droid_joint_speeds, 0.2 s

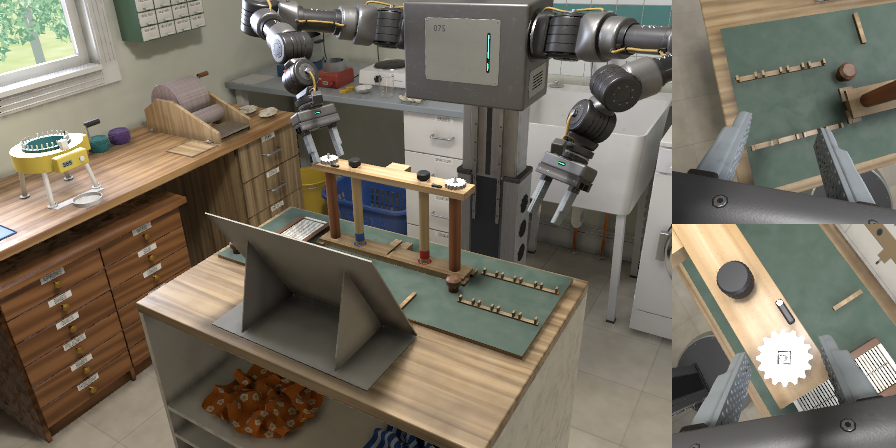R joints 108 45 -112 118 -46 5 -86, 511 -177 261, 17 46 -87, 94 -35 0, 60. L joints 109 72 -122 128 -46 -19 -67, 480 370 210, 48 -22 -85, -41 -91 0, 56. Torso joints 881. Base. Camera 1664 754 826, -69 -56 -46, -59 80 -8

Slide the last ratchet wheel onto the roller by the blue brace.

[0.01, 0.01, 0.00, 0.01, 0.00, 0.00, 0.00, 0.45, -0.01, 0.01, 0.00, 0.01, 0.03, -0.02, -0.01, 0.49, 0.000, 0.000, 0.000, 0.00]
